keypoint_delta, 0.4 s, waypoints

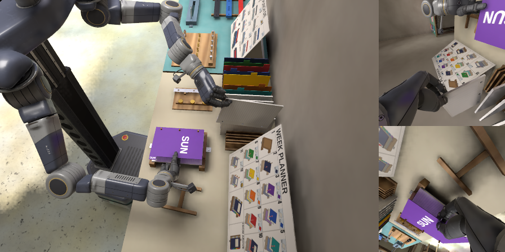R -93 864 425, 11 10 99, 0 100 -10, 0, tips 15 40 123, 24 52 125, 6 52 125, -10 43 56, -22 42 51. L 101 670 539, 86 50 -9, 11 0 99, 0, tips 15 -40 125, 24 -54 126, 2 -53 125, -10 -40 59, -21 -40 54. Base. Camera 956, -4 84 55, 100 5 0

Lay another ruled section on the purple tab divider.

R500500499t503518492i498491496m499491495r500500500l500500500 L500441499501500505500500496t503468484i496517492m503513493r500499498l500498497 B500500500
